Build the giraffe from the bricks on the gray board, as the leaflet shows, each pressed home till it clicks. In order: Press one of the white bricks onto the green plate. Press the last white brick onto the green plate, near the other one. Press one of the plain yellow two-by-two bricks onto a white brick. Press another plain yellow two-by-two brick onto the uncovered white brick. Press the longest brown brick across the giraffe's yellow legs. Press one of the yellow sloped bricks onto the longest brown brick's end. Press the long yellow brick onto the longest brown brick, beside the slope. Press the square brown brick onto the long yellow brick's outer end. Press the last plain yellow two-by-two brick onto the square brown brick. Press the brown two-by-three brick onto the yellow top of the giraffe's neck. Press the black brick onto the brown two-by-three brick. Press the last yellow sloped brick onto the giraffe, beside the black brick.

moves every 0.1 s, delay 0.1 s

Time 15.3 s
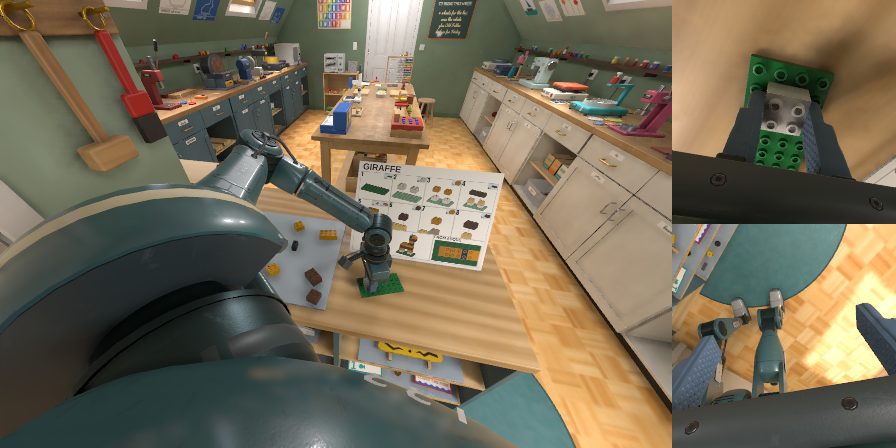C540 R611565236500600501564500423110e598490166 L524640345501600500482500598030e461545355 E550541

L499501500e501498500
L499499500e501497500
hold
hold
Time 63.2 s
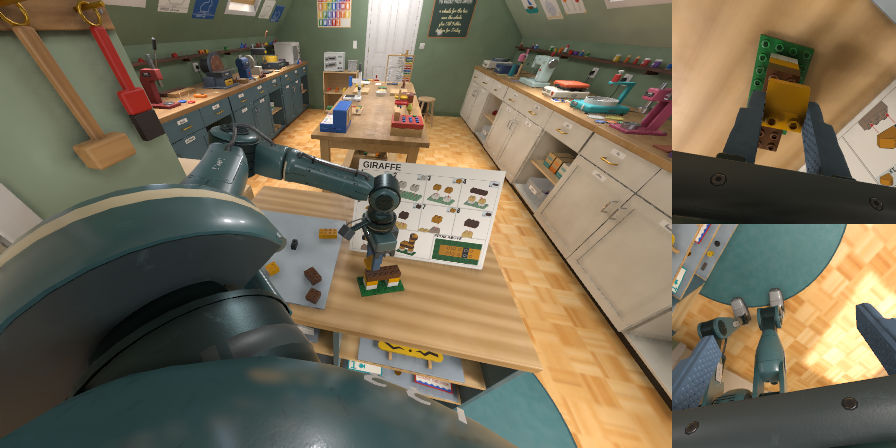C540 R611564236500600500564500423110e597489165 L525618346499600499482501598030e454543353 E550541

hold
hold
hold
hold
L499501500
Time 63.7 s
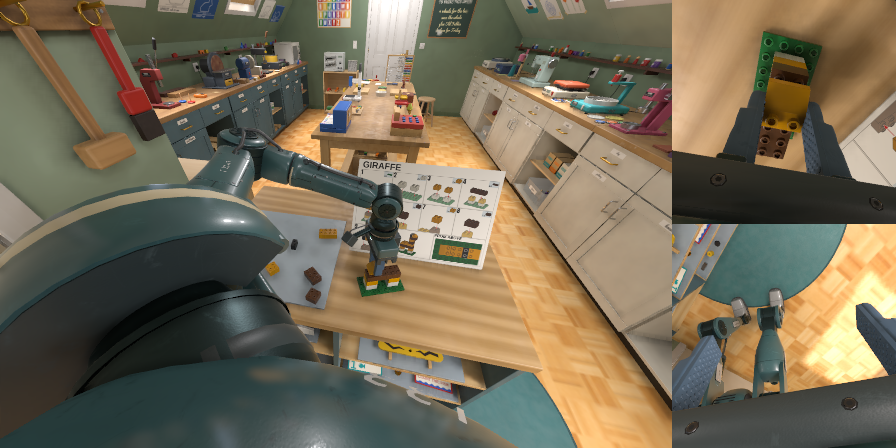C540 R611564236500600500564500423110e597489165 L526621345500600499483501598030e454544353 E550541

L498503500
L498504500
L499503500
L500504500
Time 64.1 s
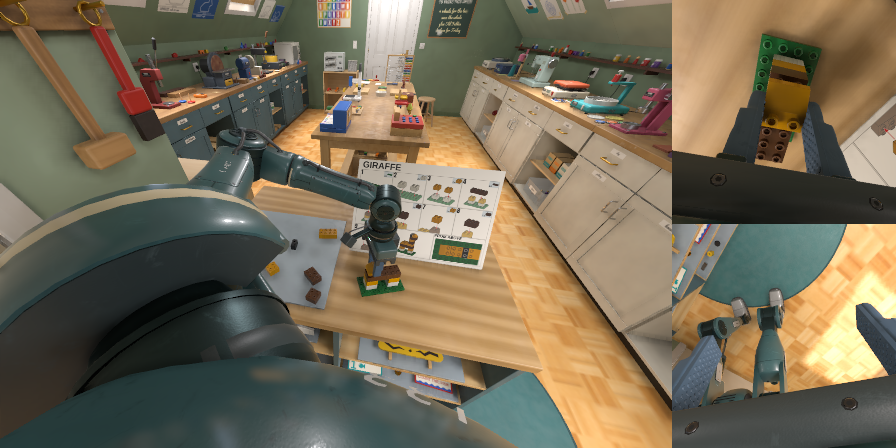C540 R611564236500600500564500423110e597489165 L525622345500600499483501598030e454544353 E550541

L500506500
L500507500
L500509500
L500513500
